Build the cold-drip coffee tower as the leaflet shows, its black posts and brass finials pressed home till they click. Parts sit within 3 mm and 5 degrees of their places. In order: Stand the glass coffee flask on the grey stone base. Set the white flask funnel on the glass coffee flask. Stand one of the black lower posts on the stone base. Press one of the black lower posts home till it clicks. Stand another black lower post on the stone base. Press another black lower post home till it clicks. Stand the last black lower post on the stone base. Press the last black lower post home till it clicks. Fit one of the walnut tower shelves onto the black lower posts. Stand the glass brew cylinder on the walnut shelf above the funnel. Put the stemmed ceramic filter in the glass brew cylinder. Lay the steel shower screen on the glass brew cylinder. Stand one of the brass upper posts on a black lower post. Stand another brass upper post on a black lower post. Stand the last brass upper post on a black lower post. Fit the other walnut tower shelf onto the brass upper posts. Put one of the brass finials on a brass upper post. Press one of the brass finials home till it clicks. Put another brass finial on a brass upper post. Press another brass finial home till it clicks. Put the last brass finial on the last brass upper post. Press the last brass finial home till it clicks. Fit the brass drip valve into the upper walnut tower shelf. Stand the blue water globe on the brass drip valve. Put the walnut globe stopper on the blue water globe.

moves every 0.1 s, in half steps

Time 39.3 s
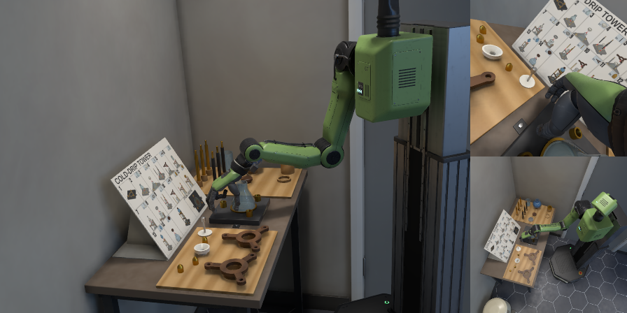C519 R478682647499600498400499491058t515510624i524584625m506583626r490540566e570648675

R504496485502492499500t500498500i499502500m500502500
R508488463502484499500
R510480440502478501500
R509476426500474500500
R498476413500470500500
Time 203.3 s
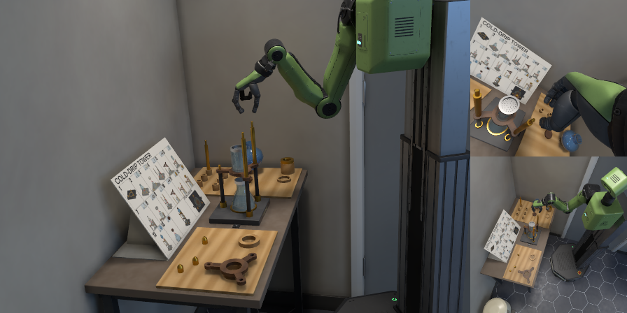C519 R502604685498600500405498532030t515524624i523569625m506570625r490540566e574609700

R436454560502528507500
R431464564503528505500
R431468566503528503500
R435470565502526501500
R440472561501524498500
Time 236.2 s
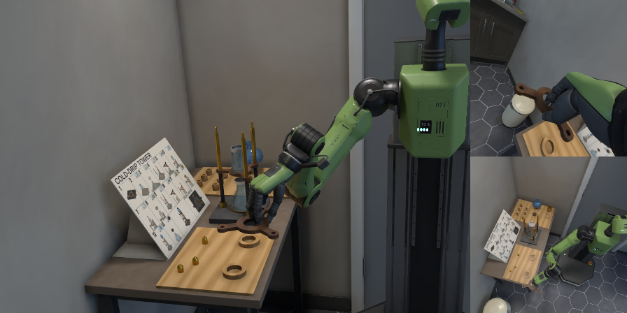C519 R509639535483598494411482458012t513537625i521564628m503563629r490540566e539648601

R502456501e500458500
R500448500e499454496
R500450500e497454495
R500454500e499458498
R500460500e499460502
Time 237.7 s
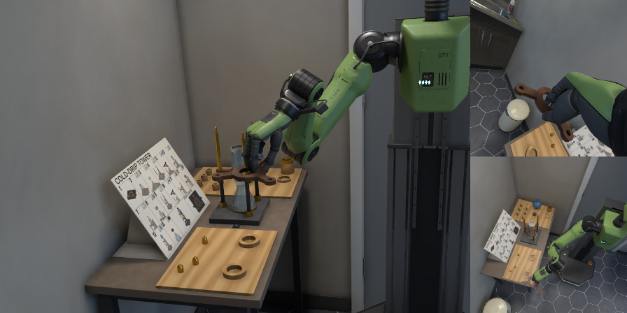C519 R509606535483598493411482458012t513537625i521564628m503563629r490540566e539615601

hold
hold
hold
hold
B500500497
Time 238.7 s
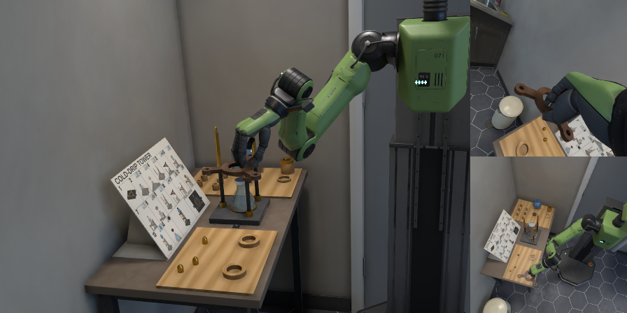C519 R501606548482598495408482467012t513537625i521564628m503563629r490540566e538615609

B500500454
B500500447
B500500441
R501500502 B500500436
B500500431
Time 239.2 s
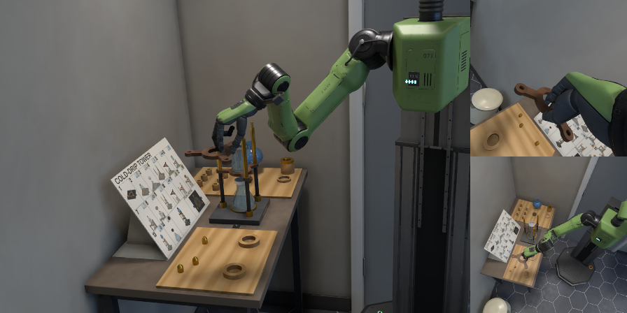C519 R487606581482598499402482488012t513537625i521564628m503563629r490540566e536615631

B500500427
R499498502 B500500424
B500500421
B500500419
B500500418
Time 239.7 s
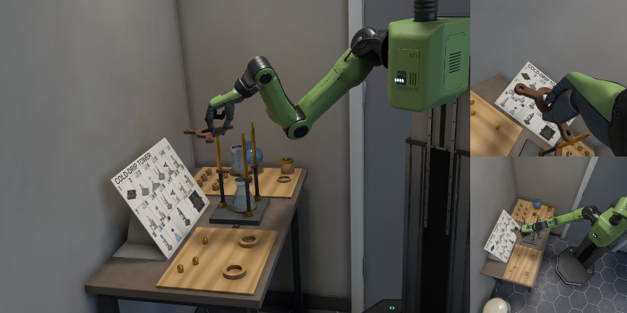C519 R480606629482598505403482517012t513537625i521564628m503563629r490540566e542615662

R502500501499502502500 B500500418
B500500419
R500498500500500500500 B500500419
B500500421
B500500425
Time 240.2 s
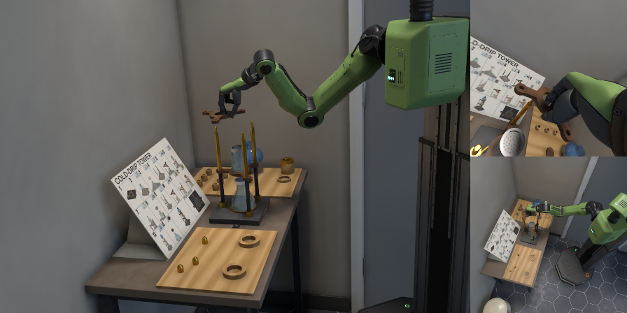C519 R488606678484598510413481547012t513537625i521564628m503563629r490540566e557615691

B500500428
B500500432
B500500437
B500500443
R501500498 B500500449
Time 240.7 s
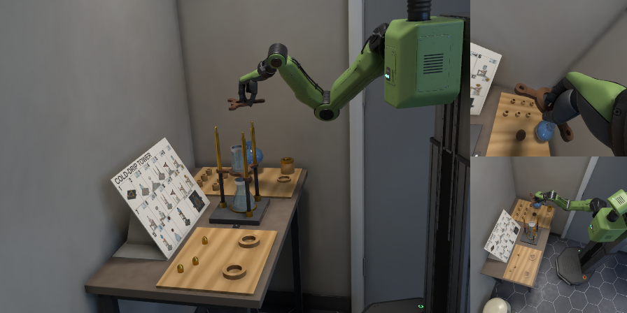C519 R505606714487598513427481566012t513537625i521564628m503563629r490540566e576615710

B500500455
B499500462
B499500470
B500500478
R499498498 B501500485
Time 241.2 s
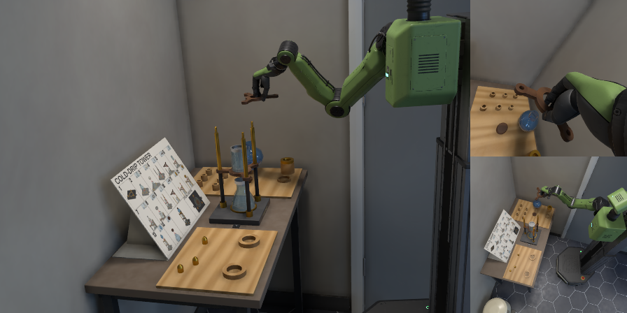C519 R517606729489598515436481574012t513537625i521564628m503563629r490540566e588615718

B500500493
hold
hold
hold
hold
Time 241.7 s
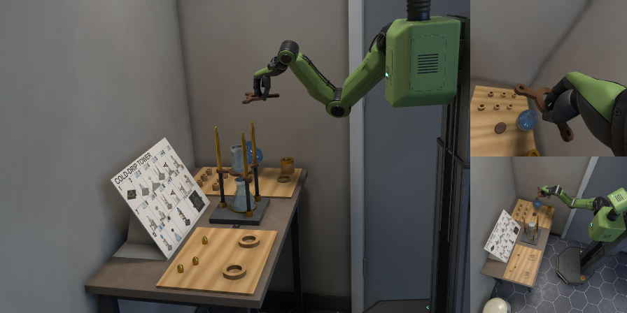C519 R518606730489598515436482575012t513537625i521564628m503563629r490540566e589615719

R494498484499494502500
R489496464499486504500
R483494446499480504500
R480492437498474501500
R477494430498470501500
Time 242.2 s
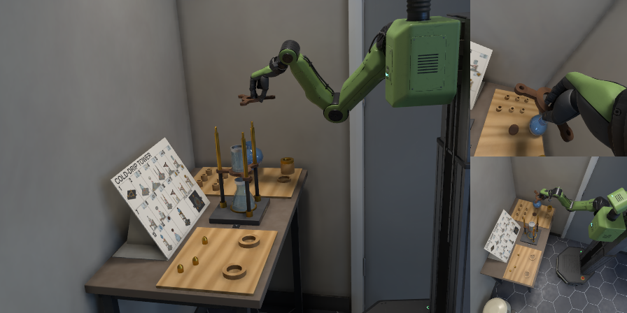C519 R513604718485598511425481563012t513537625i521564628m503563629r490540566e585618712

R477494423499468502500
R477492422500466500500
R476494419500466500500
R476496419500468500500
R476496419500468500500
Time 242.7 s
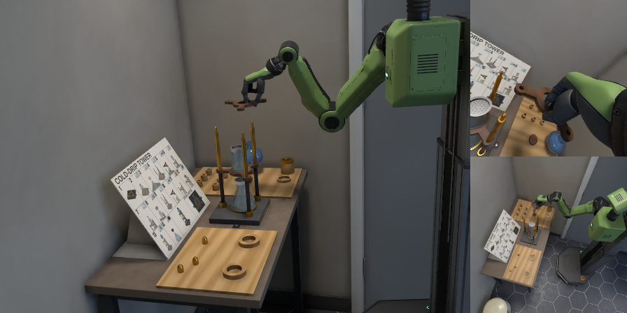C519 R507603696482598506409481536012t513537625i521564628m503563629r490540566e578621695

R477496417500466500500
R478500413498466499500
R481504416498468499500
R484510421499470502500
R488516435499474502500
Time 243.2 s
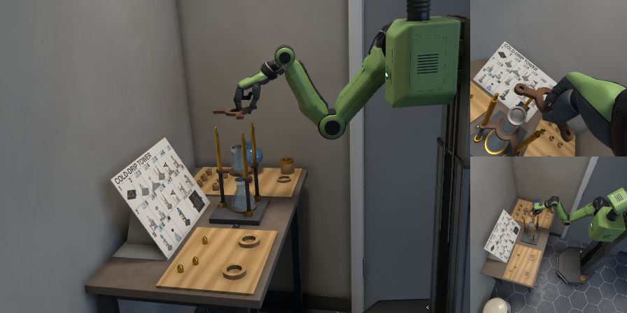C519 R502604674481598500402481507012t513537625i521564628m503563629r490540566e574622675

R493520448500480500500
R498518462502484501500
R500516475502490501500
R501510488500494500500
R502504494
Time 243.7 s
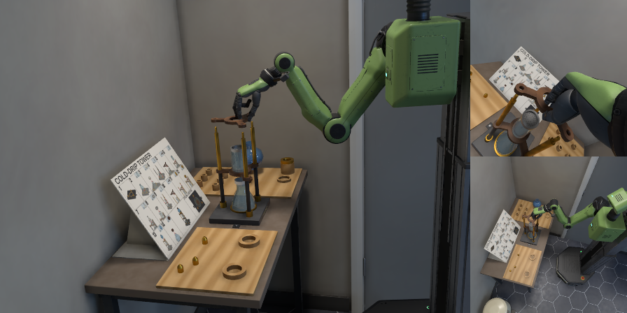C519 R501608667481598499402481497012t513537625i521564628m503563629r490540566e576624667

hold
R500500500
hold
hold
hold
R500500500500500500500
R502498501
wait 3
R499510502
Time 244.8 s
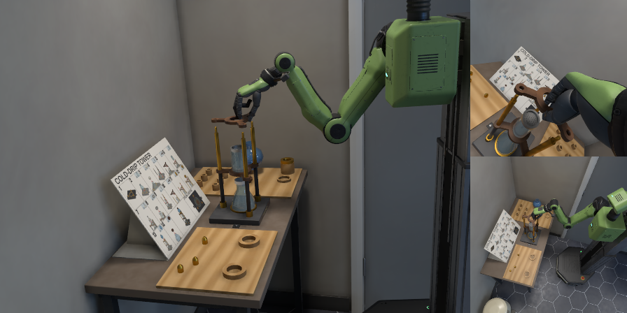C519 R501608667481598499402481497012t513537625i521564628m503563629r490540566e576624667

R499520502
R500524500
R500522500
R500520500
R500516500
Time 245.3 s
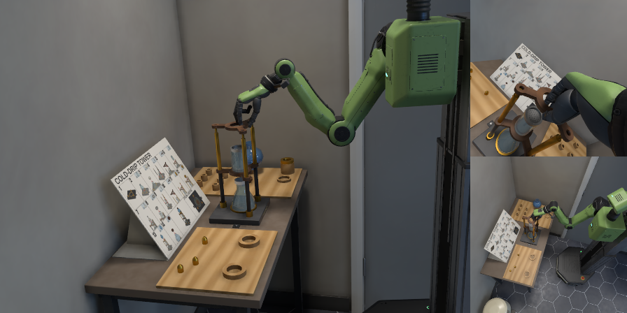C519 R501614667481598500402481497012t513537625i521564628m503563629r490540566e580627667

R500508500
R500502500
R500500500500500500500
hold
R500500500
R500506500
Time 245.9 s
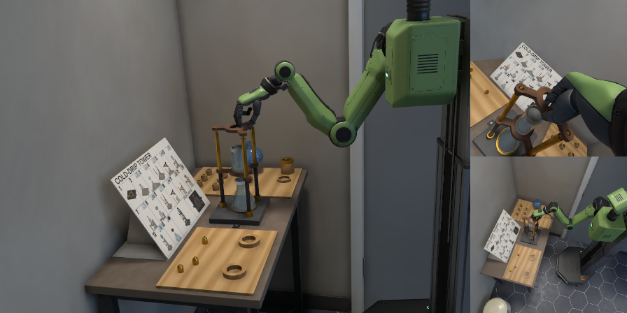C519 R501616667481598500402481497012t513537625i521564628m503563629r490540566e581628667

R500514500
R500516500
R500512500
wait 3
Rt499502500i500497500m500497499
Rt500499500i500499500m500499500
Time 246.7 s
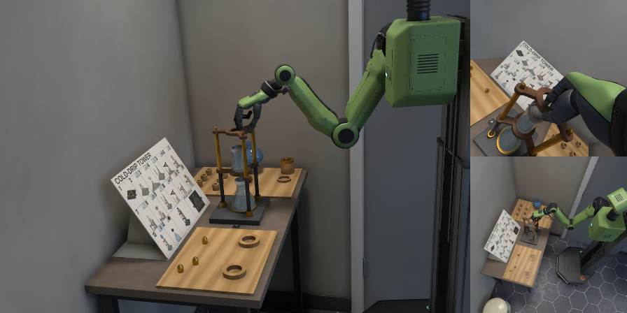C519 R501618667481598500402481497013t513536625i521564628m503563629r490540566e583629667

Rt500499500i500502500m500502500
R500498500t500498499i499503499m499503499
R500484500t500497499i499504499m499504499
R500468500t501493500i500506499m500506499
R497462505500502494500t501491500i502505499m502506498
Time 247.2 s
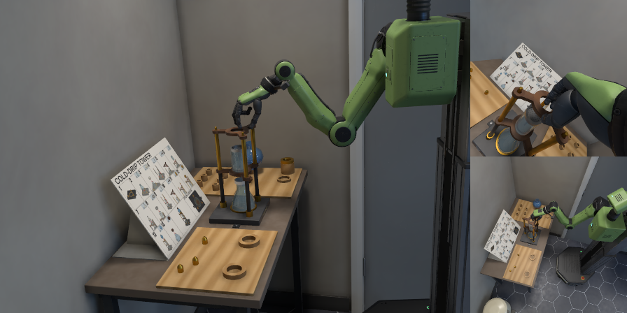C519 R501614667482598500402482497024t513530625i521569627m503569628r490540566e581627667

R493468511498506485500t501493500i502502499m503502498
R483476524497510479500t501497500i502499499m503499498
R476482537500514477500
R474488545500516484500t501500500i501499500
R475494545501516490500i501499500
